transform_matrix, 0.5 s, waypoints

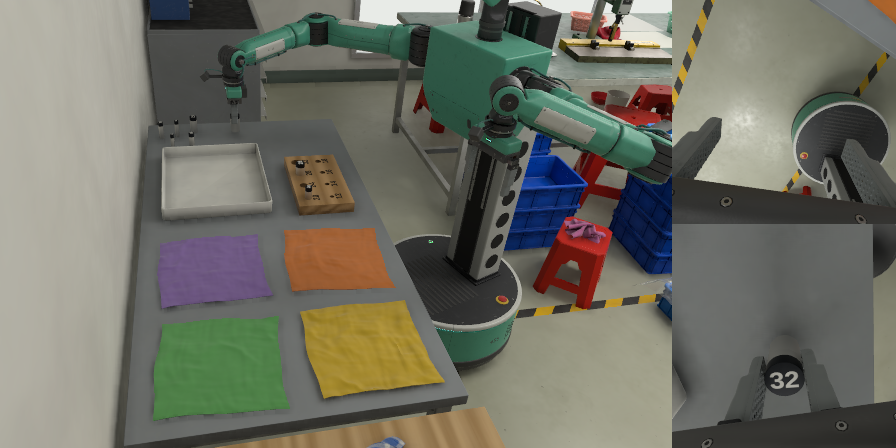R 665 -502 67, 0 0 -100, -35 -94 0, 31. L 440 426 257, 0 -1 -100, -1 -100 1, 110. Base. Camera 1424 1222 938, -47 -67 -57, -84 54 6
right matrix: 0.938 -0.347 0.000 0.665 -0.347 -0.938 -0.005 -0.502 0.002 0.004 -1.000 0.067; gripper: 0.031
left matrix: 1.000 -0.009 0.000 0.440 -0.009 -1.000 -0.006 0.426 0.000 0.006 -1.000 0.257; gripper: 0.110
base: 0.000 0.000 0.000

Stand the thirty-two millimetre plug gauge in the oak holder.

right matrix: 0.938 -0.347 -0.001 0.653 -0.347 -0.938 -0.004 -0.443 0.001 0.004 -1.000 0.118; gripper: 0.026
left matrix: 1.000 -0.009 0.001 0.439 -0.009 -1.000 -0.007 0.426 0.001 0.007 -1.000 0.257
